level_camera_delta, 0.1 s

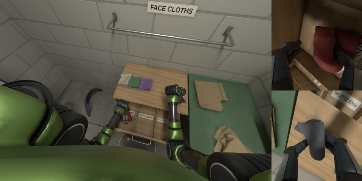R 353 748 355, 22 97 7, -92 23 -33, 13, tips 0 -17 145, 12 12 147, -12 13 147. L -92 923 223, 3 87 -50, -6 50 87, 84, tips 0 52 145, 12 -49 146, -12 -48 147. Base. Head 14 60. Camera 1638, 0 87 50, 100 0 0

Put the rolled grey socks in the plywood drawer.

R480473492500490501487t500519492i500485494m500486495 L499499504500500500505t500506499i500501500m500500500
